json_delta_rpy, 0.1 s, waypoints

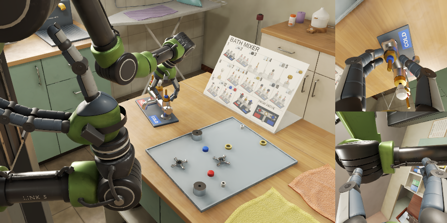R 76 -219 1464, -72 3 69, -69 2 -72, 126, tips 0 -75 146, 12 74 147, -12 74 147. L 350 564 972, 2 -1 -100, -99 15 -2, 34, tips 0 26 146, 12 -25 146, -12 -25 147. Base. Camera 220 -660 1666, 10 84 -53, 99 -11 0

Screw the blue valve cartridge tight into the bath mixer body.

{"right": {"position": {"x": 0.2, "y": 0.4, "z": 0.1}, "rotation": {"roll": 0.1, "pitch": 0.0, "yaw": -0.3}, "index": {"index_x": 0.0, "index_y": -0.1, "index_z": 0.0}, "middle": {"middle_x": 0.0, "middle_y": -0.1, "middle_z": 0.0}}, "left": {"position": {"x": 0.6, "y": 0.5, "z": -0.5}, "rotation": {"roll": -0.1, "pitch": 0.0, "yaw": -2.6}, "grip": 0.15, "thumb": {"thumb_x": 0.0, "thumb_y": -7.1, "thumb_z": 0.0}, "index": {"index_x": 0.0, "index_y": 8.9, "index_z": 0.1}, "middle": {"middle_x": 0.0, "middle_y": 7.2, "middle_z": 0.0}}, "base": {"forward": 0.1, "left": -0.3, "turn_left": 0.0}}
